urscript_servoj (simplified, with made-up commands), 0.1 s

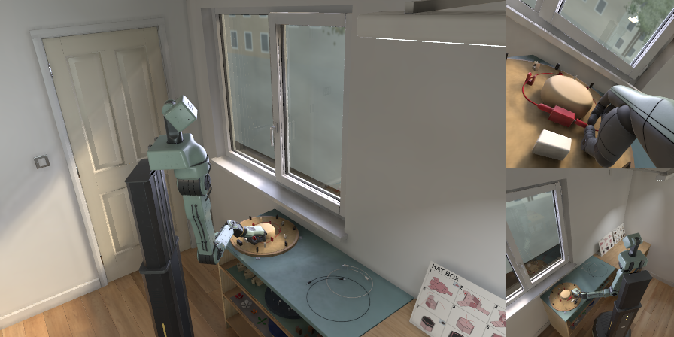R joints -80 3 80 -51 -55 77, 302 502 24, 24 21 -95, 88 38 30, 0, tips 23 46 127, 25 67 129, 8 52 80, -13 49 72. Torso joints 767. Base. Camera 434 -1442 1381, -7 91 -41, 100 4 -6
servoj([-1.3958, 0.0591, 1.4042, -0.8856, -0.9641, 1.3482])
rq_move(255)
set_thumb([0.023, 0.046, 0.127])
set_index([0.025, 0.067, 0.129])
set_middle([0.008, 0.052, 0.080])
set_ring([-0.013, 0.049, 0.072])
set_torso([0.767])
set_base([0.000, 0.000, 0.0000])

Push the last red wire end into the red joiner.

servoj([-1.3955, 0.0767, 1.3933, -0.8663, -1.0047, 1.3509])
rq_move(252)
set_thumb([0.021, 0.040, 0.129])
set_index([0.024, 0.071, 0.130])
set_middle([0.008, 0.051, 0.089])
set_ring([-0.013, 0.048, 0.079])
set_base([0.000, 0.000, -0.0004])
